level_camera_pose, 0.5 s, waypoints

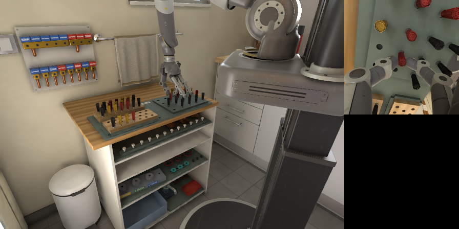R -6 409 1091, 4 100 -3, 79 -5 -61, 13, tips 0 -18 176, 30 121 161, 0 18 179, -30 121 161. Base. Camera 485, 0 45 89, 100 -1 0
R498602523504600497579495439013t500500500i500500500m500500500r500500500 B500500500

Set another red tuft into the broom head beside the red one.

R496592515504600497579495439000t500501499i500496502m500496498r500496502
